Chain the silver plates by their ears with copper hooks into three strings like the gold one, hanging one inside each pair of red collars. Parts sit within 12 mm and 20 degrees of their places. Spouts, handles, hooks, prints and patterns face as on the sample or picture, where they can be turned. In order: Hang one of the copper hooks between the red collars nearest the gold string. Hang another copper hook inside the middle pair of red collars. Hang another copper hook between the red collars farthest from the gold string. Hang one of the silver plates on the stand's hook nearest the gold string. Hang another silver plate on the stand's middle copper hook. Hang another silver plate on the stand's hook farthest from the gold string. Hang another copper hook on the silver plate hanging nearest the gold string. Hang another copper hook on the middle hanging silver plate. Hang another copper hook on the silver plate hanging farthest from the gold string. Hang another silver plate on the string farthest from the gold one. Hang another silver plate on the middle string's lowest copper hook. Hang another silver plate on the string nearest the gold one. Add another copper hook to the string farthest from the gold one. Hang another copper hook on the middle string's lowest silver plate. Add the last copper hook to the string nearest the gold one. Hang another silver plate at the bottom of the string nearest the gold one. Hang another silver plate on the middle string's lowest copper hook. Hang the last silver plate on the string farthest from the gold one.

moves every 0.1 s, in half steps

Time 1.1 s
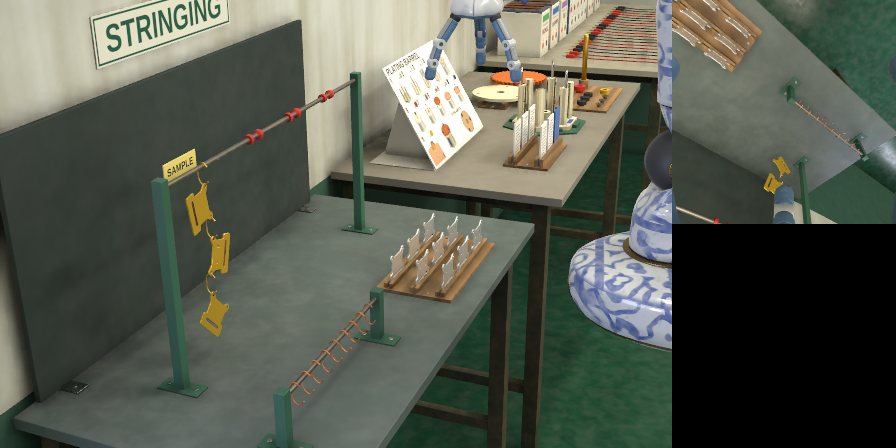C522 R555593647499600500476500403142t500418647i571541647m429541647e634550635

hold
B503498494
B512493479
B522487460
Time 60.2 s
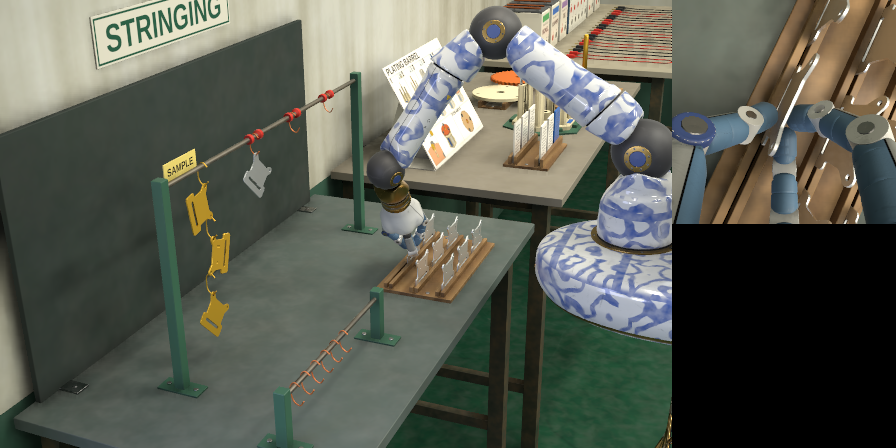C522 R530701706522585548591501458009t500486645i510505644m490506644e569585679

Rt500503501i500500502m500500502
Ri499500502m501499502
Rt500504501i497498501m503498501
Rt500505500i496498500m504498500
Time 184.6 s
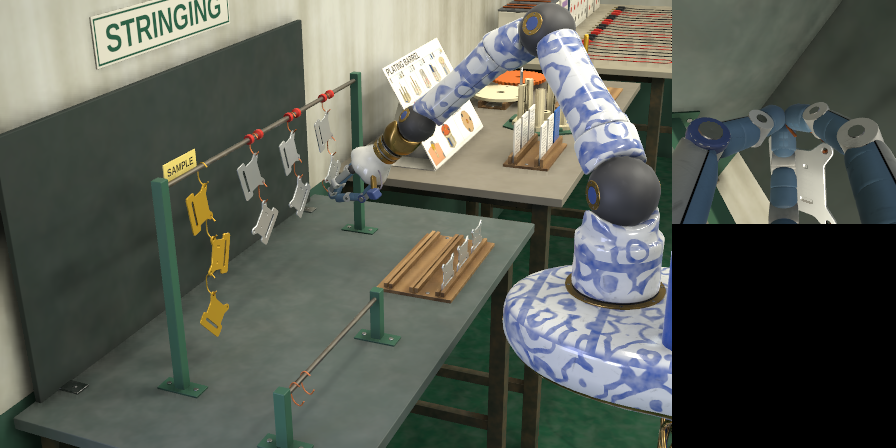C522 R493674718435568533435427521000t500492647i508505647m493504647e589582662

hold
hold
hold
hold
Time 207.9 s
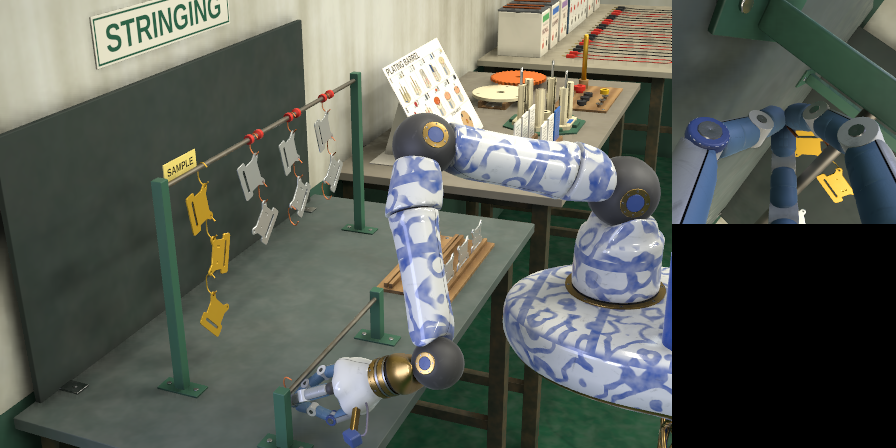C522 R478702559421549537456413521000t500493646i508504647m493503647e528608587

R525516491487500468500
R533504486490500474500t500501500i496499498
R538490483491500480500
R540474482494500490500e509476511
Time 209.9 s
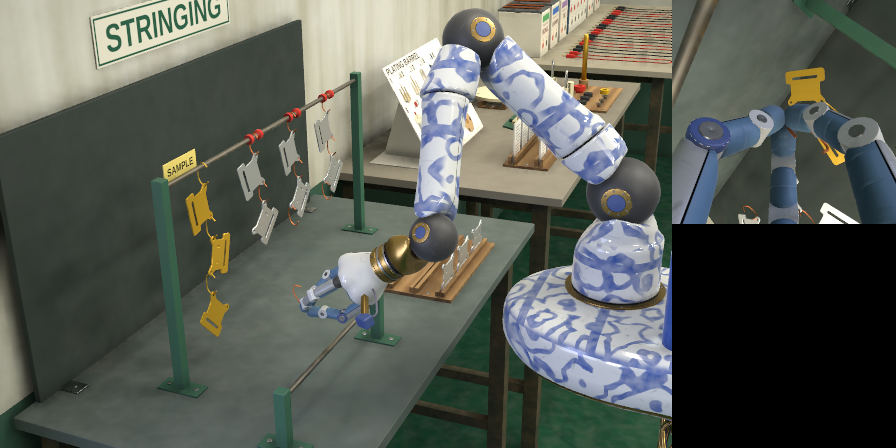C522 R480676594423558528446418519000t500492647i508504646m493503647e551576621

R462502607505494493500
R461506605502496492500
R461506605501498490500
R464504606501500490500
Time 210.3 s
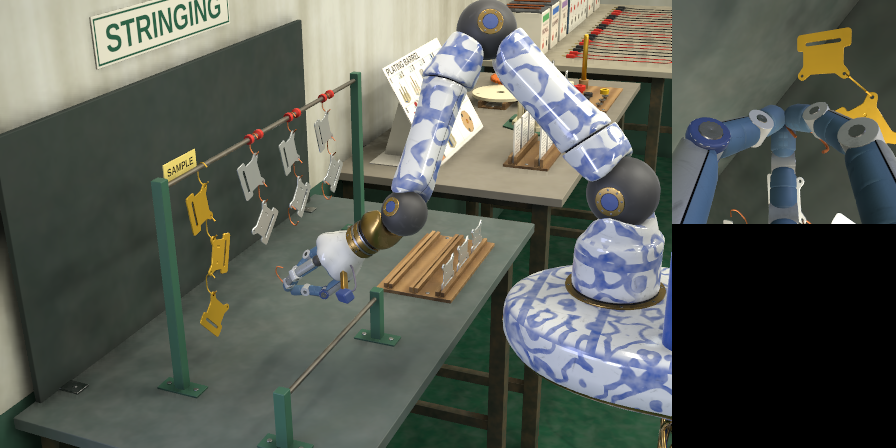C522 R472677616426562527440421515000t500492647i508504646m493503647e558574630

R464502606500502488500e517502530
R463498601500506488500e512502521
R466494593499508489500
R464492571498506492500
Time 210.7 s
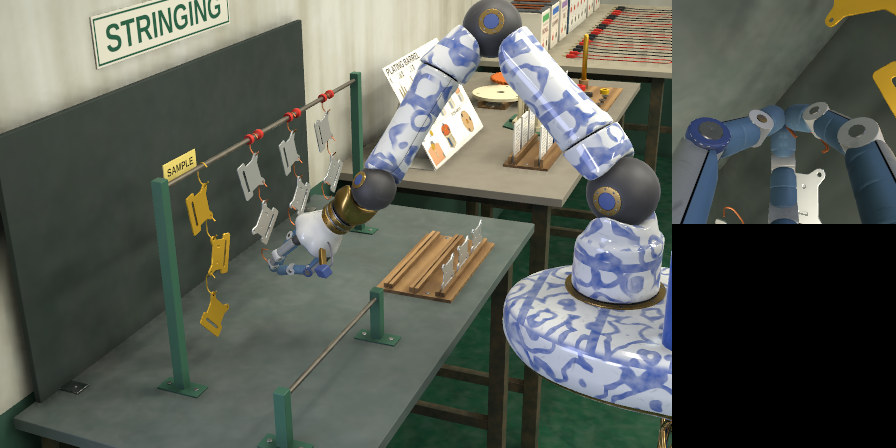C522 R465677637432567529435426517000t500492647i508504646m493503647e560575635

R460490551
R457490534t500502499i497498498m503500499
R459490525
R474494515
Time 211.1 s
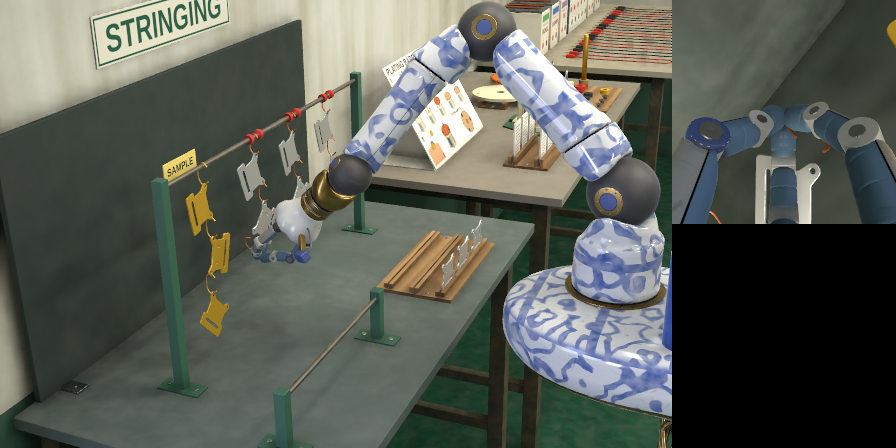C522 R457675646433569529434428518000t500493646i508504646m493504647e557576634

hold
R500498500
hold
R500498500500504500500
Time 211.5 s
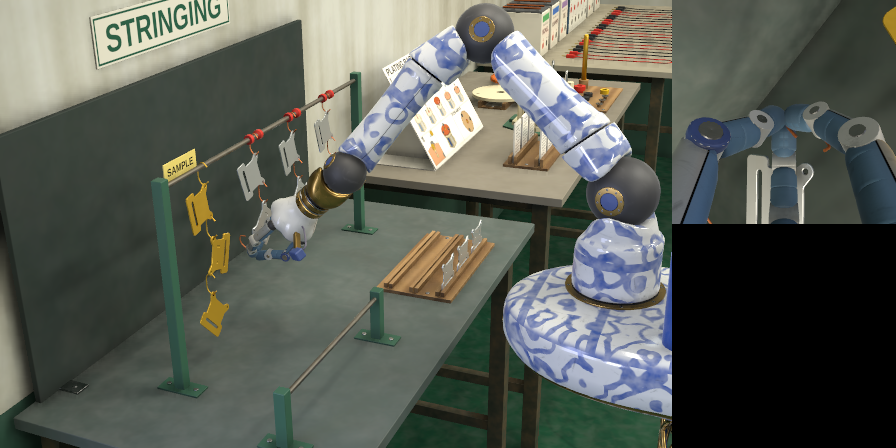C522 R455675647433568530434427519000t500493646i508504646m493504647e557577633

R501498506501516502500
R501498513503526505500e488508495
R503496517503520505500
R507496517
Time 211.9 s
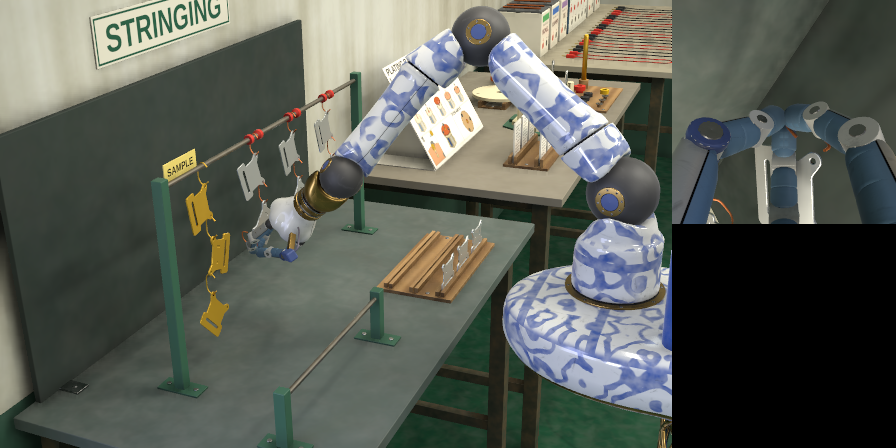C522 R456674650436566539439426526000t500493646i508504646m493504647e555577632

R508496509
R506498503
R504500500
R506500499
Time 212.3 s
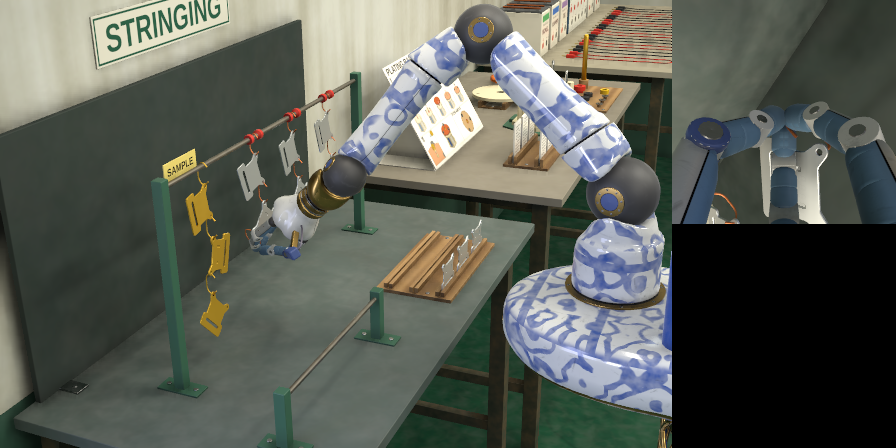C522 R457674650436566539439426526000t500493646i508504646m493504647e556577633

hold
hold
hold
R501500497
hold
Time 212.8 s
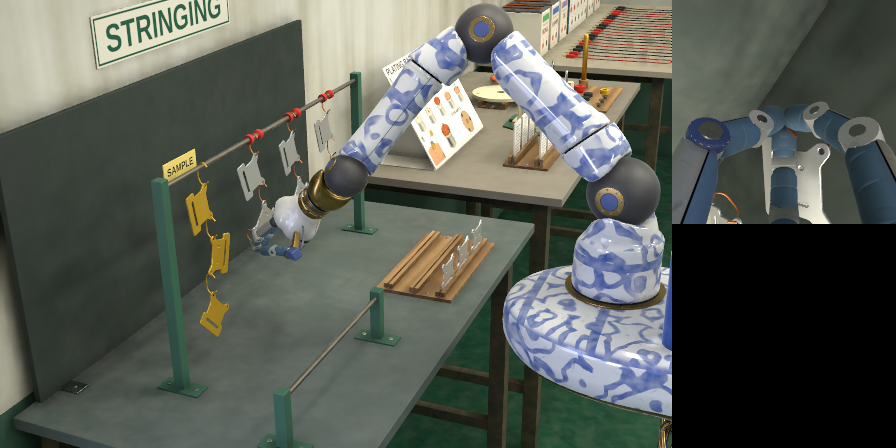C522 R458674650436566539439426526000t500493646i508504646m493504647e557577633

R502500496
R503500498
R505498497
R505498497
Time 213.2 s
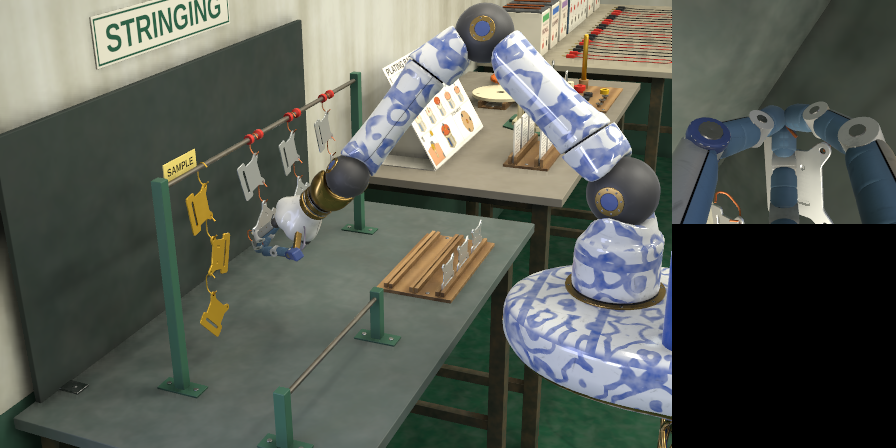C522 R458674649436566539439425526000t500493646i508504646m493504647e557576633

R507500496
R508500498
hold
hold
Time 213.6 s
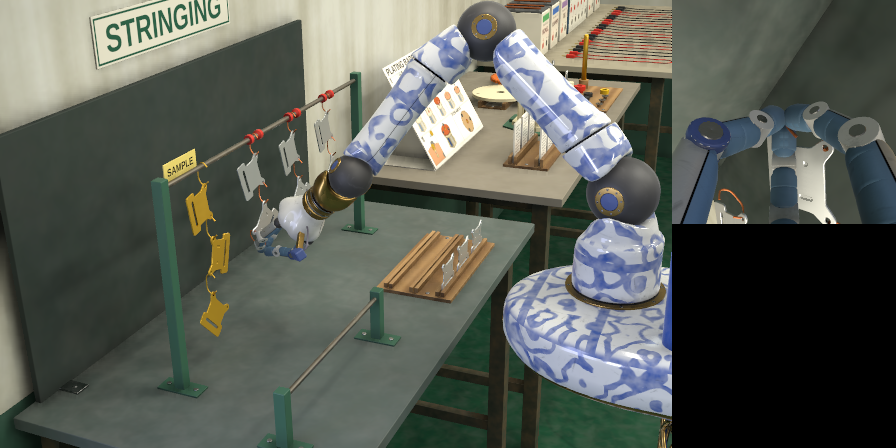C522 R460674649436566539439425526000t500493646i508504646m493504647e557576632

hold
hold
R501508502507502512500
R499514503514502529500
